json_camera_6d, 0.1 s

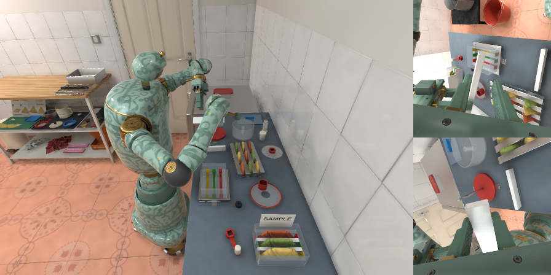R 52 -87 986, 5 15 99, -3 99 -15, 31. L -33 -154 1032, 4 99 -13, 24 12 96, 32. Base. Camera 790, -4 -80 -59
{"right": {"position": [0.052, -0.087, 0.986], "rotation": [0.998, 0.024, -0.053, -0.031, 0.988, -0.149], "gripper": 0.031}, "left": {"position": [-0.033, -0.154, 1.032], "rotation": [-0.969, 0.067, 0.238, 0.245, 0.120, 0.962], "gripper": 0.032}, "base": [0.000, 0.000, 0.000]}

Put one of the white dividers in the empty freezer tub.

{"right": {"position": [0.049, -0.090, 0.989], "rotation": [1.000, 0.006, -0.029, -0.010, 0.990, -0.140], "gripper": 0.026}, "left": {"position": [-0.037, -0.148, 1.028], "rotation": [-0.966, 0.052, 0.255, 0.260, 0.145, 0.955], "gripper": 0.032}, "base": [0.000, 0.000, 0.000]}
